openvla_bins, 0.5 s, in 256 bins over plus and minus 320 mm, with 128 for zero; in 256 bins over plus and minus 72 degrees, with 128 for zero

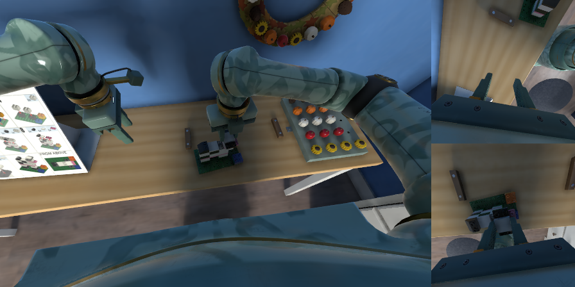R 38 -24 458, 0 47 88, 96 -24 12, 31. L -236 -34 414, 0 47 88, 29 84 -45, 47. Base. Camera 529, 0 -47 -88

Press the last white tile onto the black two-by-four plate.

128 131 133 128 128 128 0 128 128 128 128 128 128 109 128 128 128
